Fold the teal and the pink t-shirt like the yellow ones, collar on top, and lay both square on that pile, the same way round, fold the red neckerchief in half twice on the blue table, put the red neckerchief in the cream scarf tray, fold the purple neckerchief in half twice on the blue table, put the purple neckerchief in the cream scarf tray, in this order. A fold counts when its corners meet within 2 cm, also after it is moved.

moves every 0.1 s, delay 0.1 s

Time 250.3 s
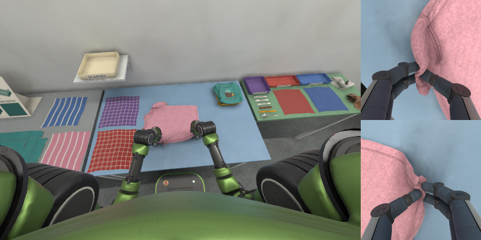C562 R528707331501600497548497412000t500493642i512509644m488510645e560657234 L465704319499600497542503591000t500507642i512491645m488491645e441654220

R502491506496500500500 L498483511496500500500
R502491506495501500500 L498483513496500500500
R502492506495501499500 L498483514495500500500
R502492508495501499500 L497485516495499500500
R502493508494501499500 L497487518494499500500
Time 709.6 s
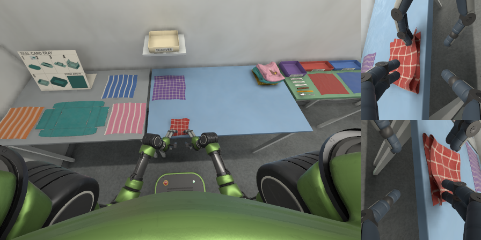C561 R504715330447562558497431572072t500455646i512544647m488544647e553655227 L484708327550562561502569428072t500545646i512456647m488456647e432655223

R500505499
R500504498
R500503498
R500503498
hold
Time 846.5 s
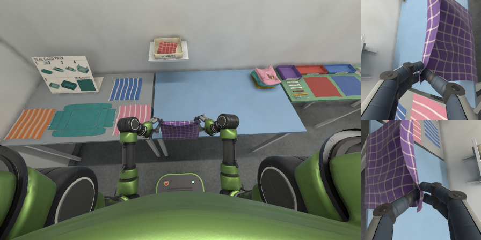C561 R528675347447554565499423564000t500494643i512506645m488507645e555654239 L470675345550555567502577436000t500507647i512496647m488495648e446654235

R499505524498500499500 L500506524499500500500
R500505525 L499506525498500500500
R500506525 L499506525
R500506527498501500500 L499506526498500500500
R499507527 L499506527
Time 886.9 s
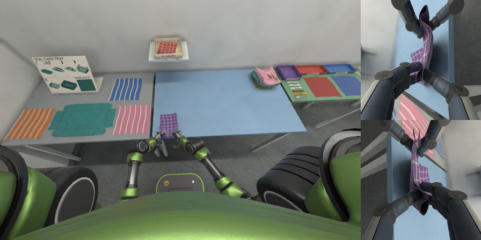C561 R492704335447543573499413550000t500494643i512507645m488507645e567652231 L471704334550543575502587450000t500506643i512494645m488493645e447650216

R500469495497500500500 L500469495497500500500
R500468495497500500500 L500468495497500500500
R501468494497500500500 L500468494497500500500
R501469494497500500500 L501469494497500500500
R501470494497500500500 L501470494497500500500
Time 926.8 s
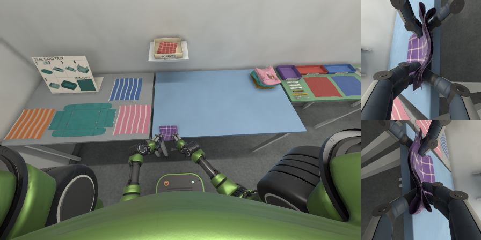C561 R488720336447541574499412548000t500492644i512508645m488509645e565653237 L467720335550541576501588452000t500508643i512491645m488491645e448651221

R500485506497500500500 L500485506497500500500
R500483508497500500500 L500483508497500500500t500492496
R500481509496500500500 L500481509496500500500
R501479510495500500500 L500479510495500500500
R501476511495500500500 L501476511495500499500
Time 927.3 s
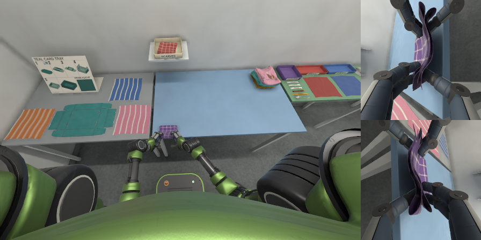C561 R488714339447544572499414551000t500492644i512508645m488509645e564653238 L466714338550544575501586449000t500508643i512491646m488491645e448651222

R501473513494500500500 L501473513494500499500
R501471515494500500500 L501471514494500499500
R501469517494500500500 L501469517494500500500
R501468518494500500500 L501468518493500500500
R502467519494500499500 L501467520494501500500
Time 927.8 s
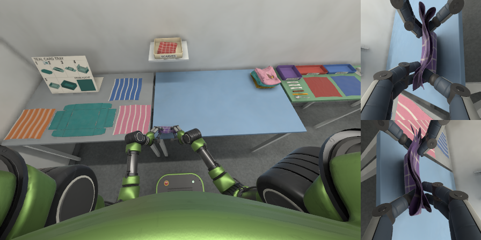C561 R489704345447550569499419558000t500492644i512508645m488509645e561654241 L467704344550550571502581442000t500508643i512491646m488491645e447653228

R501466521494500499500 L501466521494501500500
R501465523494500499500 L501465523495500500500
R501463525495500500500 L502463525495500500500
R501462527496500500500 L502462526495500500500
R502461528497500500500 L502461528
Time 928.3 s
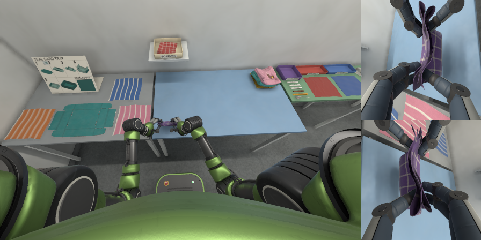C561 R489691353447555564498424564000t500492644i512508645m488509645e556654250 L467691352550555567502576436000t500508643i512491645m488491645e446654239

R501462528497500500500 L501462528497500500500
R501463528 L501464528
R501465527 L501465527
R501467526 L501467526t500492497
R501469525501500500500 L501468526501500500500
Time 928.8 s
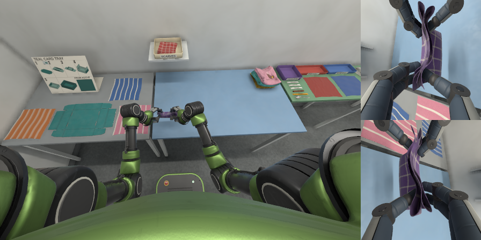C561 R490677364447557562499426567000t500492644i512508645m488509645e551653262 L468677363550558565502574433000t500508643i512491646m488491645e445654254

R501470525502500500500 L500470525502500500500
R501471524503500500500 L500471524503500500500
R501472524503500500500 L501472523503500500500
R501474522503500500500 L501473522503500500500m500507498
R501475522504500500500 L501475522504500500500
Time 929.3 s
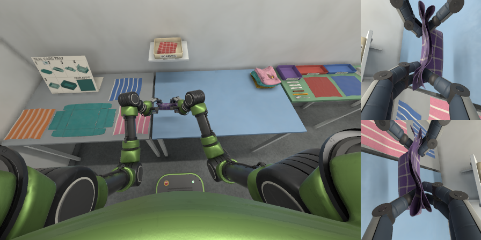C561 R490666374447556564498424565000t500492644i512508645m488509645e547651272 L468665373550556566501576435000t500508643i512491646m488491645e444652266

R501476521504500500500 L501476521504500500500m500507497
R501477520504500500500 L501477520504500500500t500491496
R501478519504500500500 L501478519504500500500
R501479518 L501480518
R501481517503500500500 L500482517503500500500
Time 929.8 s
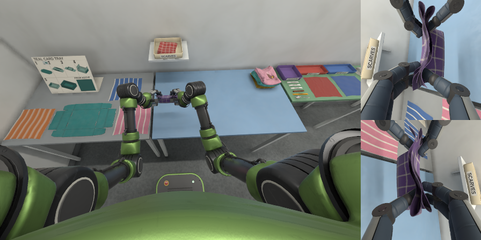C561 R490657382447553566498421561000t500492644i512508645m488509645e545648280 L468657381550553569501579439000t500508643i512491646m488491645e444650274

R501483516503500500500 L500483515503500500500
R500485514503500500500 L500484514503500500500
R500485513 L501485513503500500500
R500486512502500501500 L501486512
R501488511502500501500 L501488511502500500500
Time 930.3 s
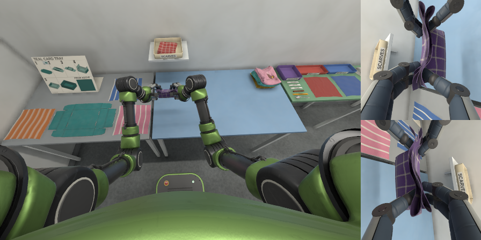C561 R490651389447550568498419559000t500492644i512508645m488509645e544646286 L468650388550550571501581442000t500508643i512491646m488491645e444647281

hold
R501495503 L500495504
hold
hold
hold
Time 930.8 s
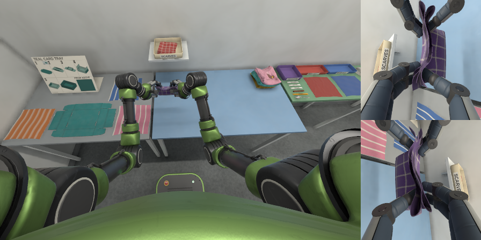C561 R490648391446549569499418557000t500492644i512508645m488509645e543645289 L468648390550549571501582443000t500508643i512491646m488491645e444646284

hold
hold
hold
B501501500
B506503498
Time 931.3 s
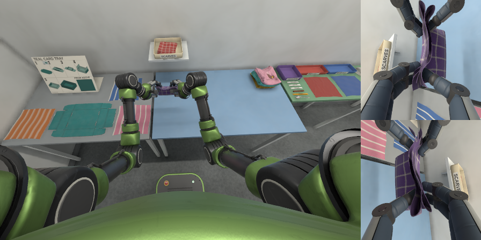C561 R490648391447549569499418557000t500492644i512508645m488509645e543645289 L468648390550549571502582443000t500508643i512491646m488491645e444646284

B516508495
B528513492
B538519489
B546522487
B551525485
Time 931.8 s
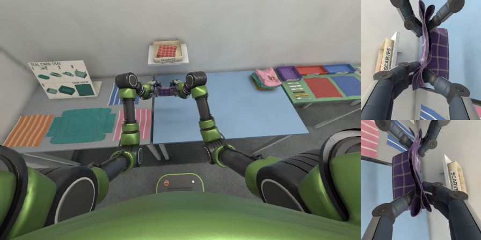C561 R491648395446549569499418557000t500492644i512508645m488509645e544645291 L469648394550549571501582443000t500508643i512491646m488491645e444646285

B552525485
B550525485
B546523487
B540519489
B530514491
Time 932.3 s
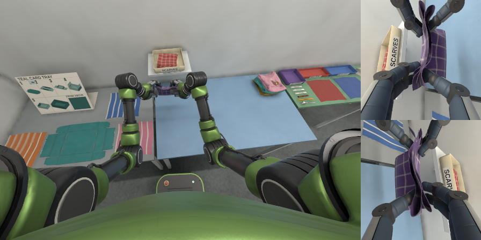C562 R490651388445549568498418557000t500492644i512508645m488509645e546647284 L468650386549549572503582443000t500508643i512491646m488491645e447648277

B519509494
hold
hold
hold
hold
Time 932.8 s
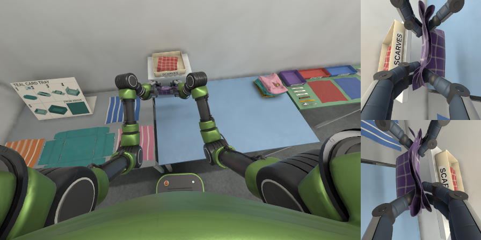C562 R485653382446549568498418557000t500492644i512508645m488509645e539650280 L463653381549549572502582443000t500508643i512491646m488491645e439651274

hold
hold
hold
hold
hold
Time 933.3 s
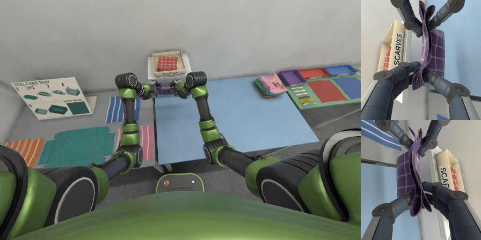C562 R494648388446549569499418557000t500492644i512508645m488509645e547644285 L471648387550549571502582442000t500508643i512491646m488491645e447646280

hold
hold
R500500500
hold
hold
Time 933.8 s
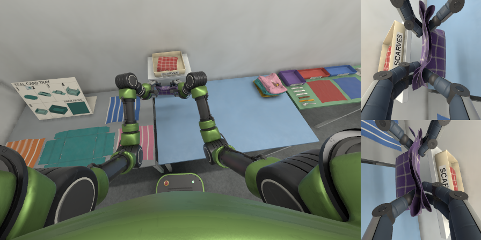C562 R494648388446549569499418557000t500492644i512508645m488509645e547644285 L471648387550549571502582443000t500508643i512491646m488491645e447646280

R501498498
R501493498501500500500 L501493498501500500500
R501488499502500500500 L501488499502500500500
R501483501503500500500 L501483501503500500500
R501480502503500500500 L501480502503500500500
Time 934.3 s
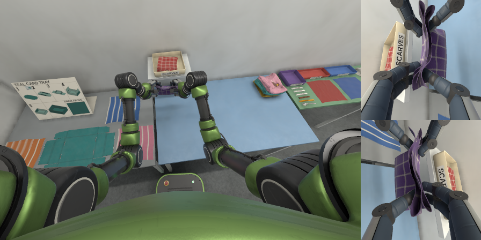C562 R494646388446548569499417556000t500492644i512508645m488509645e547644285 L472646387550548572502582443000t500508643i512491646m488491645e447646280

R501478503504500500500 L501478503504500500500
R501476503504500500500 L501476503504500500500
R501475504505500500500 L501475504505500500500
R501474505505500500500 L501473505505500501500
R501473507505500500500 L501472507505500501500
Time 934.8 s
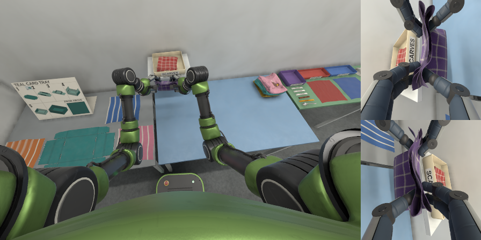C562 R494637389447545572499415552000t500492644i512508645m488509645e546643288 L472637388550545574502585448000t500508643i512491646m488491645e447644283

R502471509506500500500 L501472509506500501500
R502471510506500500500 L501472510506500500500
R502471511506500500500 L502472511506500500500
R501471512506500500500 L502470512506500500500
R501470514506500500500 L501470514506500500500
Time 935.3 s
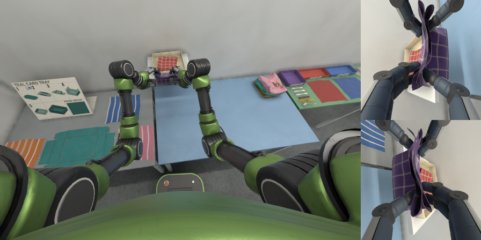C562 R494627393447539575498411546000t500492644i512508645m488509645e545640292 L472627392550539577501589454000t500507643i512491646m488491645e447642288

R501469517506501501500 L501468517506500500500
R501468520505501501500 L501468520505500500500
R501468523505501501500 L501468524505500500500
R501470525504500500500 L500470526504500500500
R501474527503500500500 L500474528
